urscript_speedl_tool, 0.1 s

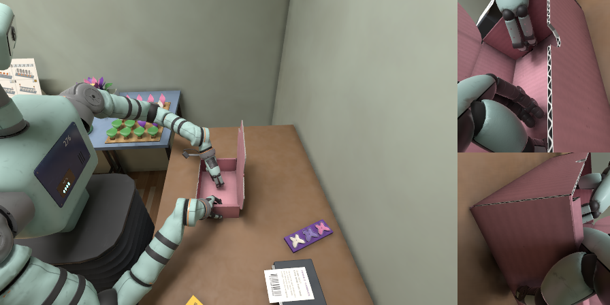R -41 703 431, 53 85 -3, 4 1 100, 7, tips 11 28 103, 17 46 103, 4 50 104. L -63 709 582, 9 100 2, -54 3 84, 25, tips 13 -21 105, 18 -59 105, 3 -58 105. Base. Camera 725, -1 68 73, 100 1 0

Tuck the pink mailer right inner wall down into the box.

speedl(in_tool([-0.003, -0.008, -0.009, 0.02, 1.01, 0.01]), a=5) # right
rq_move(255) # right
set_thumb([0.012, 0.002, 0.002]) # right
set_index([0.000, 0.000, 0.000]) # right
set_middle([0.000, 0.000, 0.000]) # right
speedl(in_tool([0.001, -0.005, 0.000, 0.00, 0.00, 0.00]), a=5) # left
rq_move(152) # left
set_thumb([0.000, 0.000, 0.000]) # left
set_index([0.000, 0.000, 0.000]) # left
set_middle([0.000, 0.000, 0.000]) # left
set_base([0.000, 0.000, 0.00])
